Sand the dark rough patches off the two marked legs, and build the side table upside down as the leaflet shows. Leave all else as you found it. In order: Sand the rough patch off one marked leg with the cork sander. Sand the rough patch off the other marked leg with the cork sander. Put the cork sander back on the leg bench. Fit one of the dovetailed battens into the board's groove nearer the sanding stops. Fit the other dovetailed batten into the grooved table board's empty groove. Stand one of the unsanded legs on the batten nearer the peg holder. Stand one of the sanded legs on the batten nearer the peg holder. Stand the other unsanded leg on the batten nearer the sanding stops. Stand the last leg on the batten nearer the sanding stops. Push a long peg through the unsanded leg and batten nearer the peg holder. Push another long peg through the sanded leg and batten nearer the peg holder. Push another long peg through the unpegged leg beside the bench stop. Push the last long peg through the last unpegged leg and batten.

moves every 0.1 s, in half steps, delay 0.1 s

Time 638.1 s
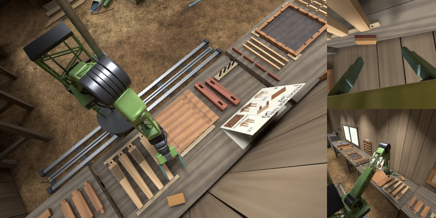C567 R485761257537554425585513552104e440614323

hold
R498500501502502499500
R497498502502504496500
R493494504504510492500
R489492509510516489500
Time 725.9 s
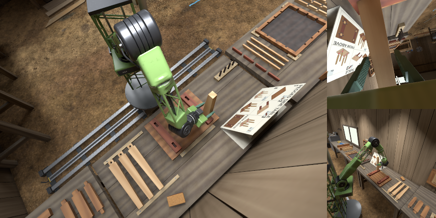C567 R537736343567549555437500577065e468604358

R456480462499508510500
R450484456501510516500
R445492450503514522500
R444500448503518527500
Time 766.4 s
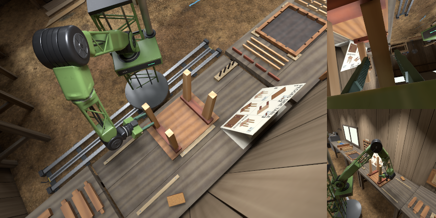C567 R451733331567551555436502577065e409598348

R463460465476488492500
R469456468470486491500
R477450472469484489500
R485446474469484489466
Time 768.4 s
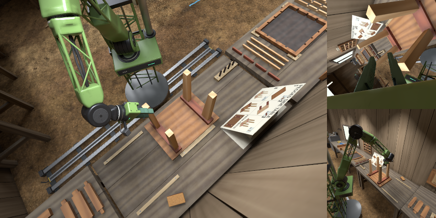C567 R466682320570569520433572485031e413566396

R508496502
hold
R502500499500500500500
hold
R500500500
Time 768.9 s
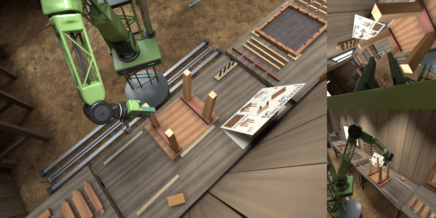C567 R468681320570568519434573482031e414565398

B500499505
B500499514
B501499524
B501498534
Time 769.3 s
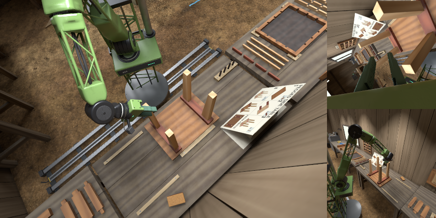C567 R471681321570568520434573481031e415565398

B501497543
B501497551
B501496558
B502495565
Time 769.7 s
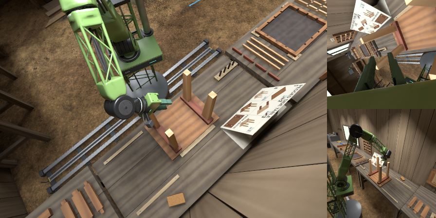C567 R490681330567568529437573473031e425565399

B502495570
B501495574
B500495578
B500494580
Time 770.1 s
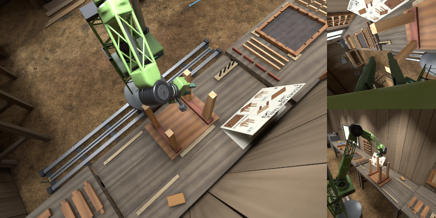C567 R517681351560569542444573460031e440565404

B501494580
B500494579
B499494577
B499495574
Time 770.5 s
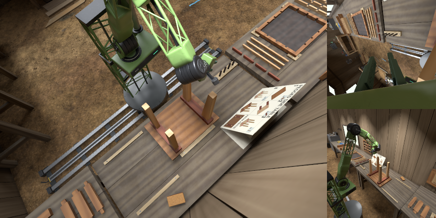C567 R543681381547569555455573448031e455565415

B499495569
B499496564
B499496557
B499497550
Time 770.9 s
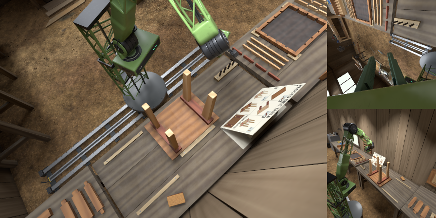C567 R559681413535569564467573440031e465565427

B499498541
B499498532
B499498523
B499499513
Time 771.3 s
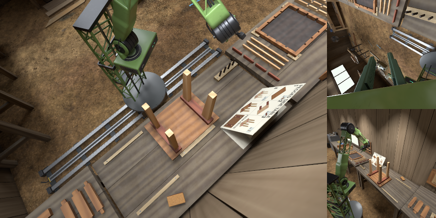C567 R565681434526569568476573436031e470565436

hold
hold
hold
hold
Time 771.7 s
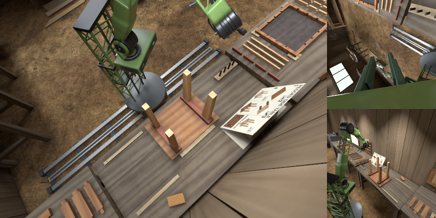C567 R566681437525568569477573435031e471565437

R501508497499498496500
R500522493497498492500
R501540490495496484500
R500554486491494479500
